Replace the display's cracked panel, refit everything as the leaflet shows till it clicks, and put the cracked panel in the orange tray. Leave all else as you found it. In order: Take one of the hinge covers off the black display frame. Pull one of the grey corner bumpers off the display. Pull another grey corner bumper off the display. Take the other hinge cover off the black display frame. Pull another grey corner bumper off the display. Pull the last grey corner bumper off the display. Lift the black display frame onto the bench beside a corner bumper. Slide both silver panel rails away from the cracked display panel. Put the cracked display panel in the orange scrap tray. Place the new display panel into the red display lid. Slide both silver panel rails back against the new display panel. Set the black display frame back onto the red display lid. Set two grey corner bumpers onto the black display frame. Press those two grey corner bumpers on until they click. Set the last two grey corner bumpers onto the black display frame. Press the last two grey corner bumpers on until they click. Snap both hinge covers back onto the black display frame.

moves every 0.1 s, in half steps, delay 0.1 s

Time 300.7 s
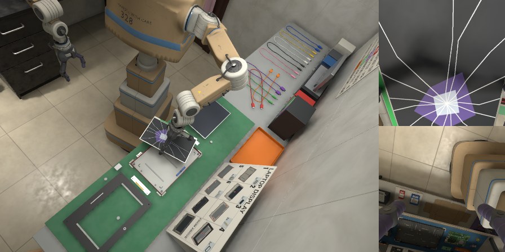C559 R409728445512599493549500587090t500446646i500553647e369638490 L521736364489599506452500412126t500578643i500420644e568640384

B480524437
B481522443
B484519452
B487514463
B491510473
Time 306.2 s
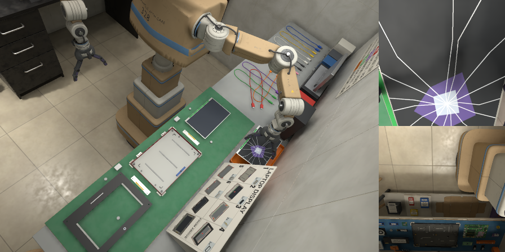C559 R424730444510599491568500573126t500415640i500584640e399640497 L642736362500599484575489434126t500578643i500420644e629645423

R500498500 L510510493
hold
hold
hold
L499496501
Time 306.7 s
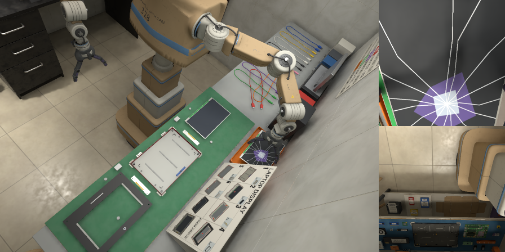C559 R424730444510599491568500573126t500415640i500584640e399640497 L646739360502598482574487435126t500578643i500420644e628647419

hold
L496496501
hold
hold
hold
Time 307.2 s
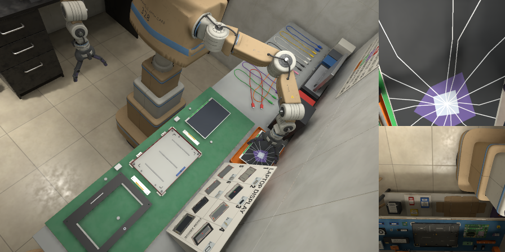C559 R424730443510599491568500573126t500415640i500584640e399640497 L645739359502598482574487435126t500578643i500420644e628647419

L499512501
L499526501501502501500e495524483
L499526501e494522484
L498518504
hold
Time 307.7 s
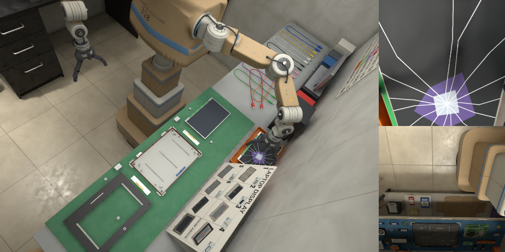C559 R424730443510599491568500573126t500415640i500584640e399640497 L645744359501599483574488434126t500578643i500420644e627650417

hold
L500496503
hold
hold
L500498503t500494503i500509504
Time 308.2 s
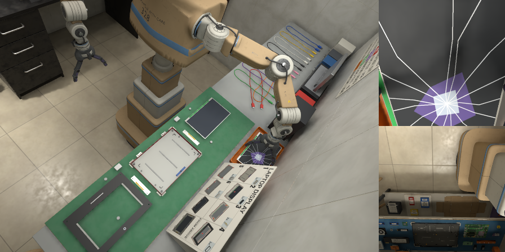C559 R424730443510599491568500573126t500415640i500584640e399641497 L645746359501599483574488434126t500578643i500420644e627651417

R500500503 Lt500498501i500503501
R500498503 Lt500501499i500499499
L500494503t500503498i500497498
R500494503 L500492503t500505497i500495497
L498490504t500506497i500496498
